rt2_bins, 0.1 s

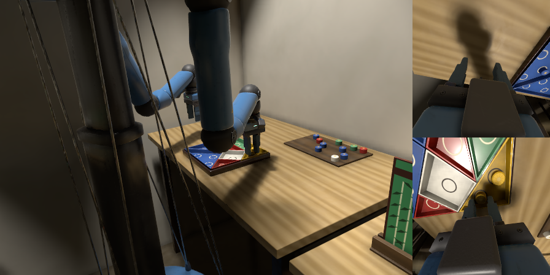R 385 -167 45, 0 0 -100, 87 -50 0, 29. L 542 219 108, 0 0 -100, -43 -90 0, 60. Base. Camera -586 -640 485, 77 55 -33, 55 -83 -9

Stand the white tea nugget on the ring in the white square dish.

0 130 123 131 128 128 122 145 128 128 128 128 128 128 92 128 128 128
